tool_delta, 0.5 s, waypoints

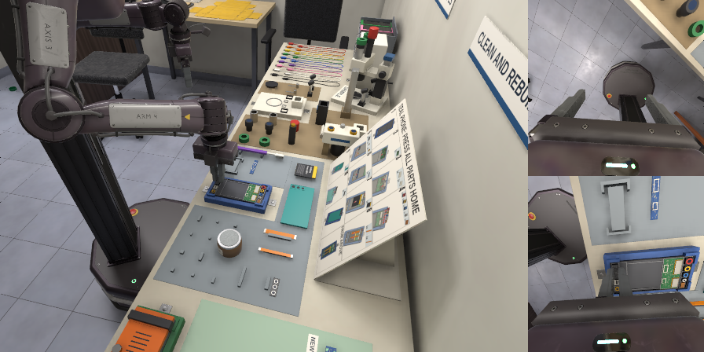R -118 609 657, 0 100 0, 97 0 -25, 8. L -265 489 1050, 0 100 0, 31 0 -95, 110. Base. Camera 652, 1 68 74, 100 -2 0

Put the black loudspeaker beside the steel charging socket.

R500500504500500500492 L500500500500500500500 B500500500
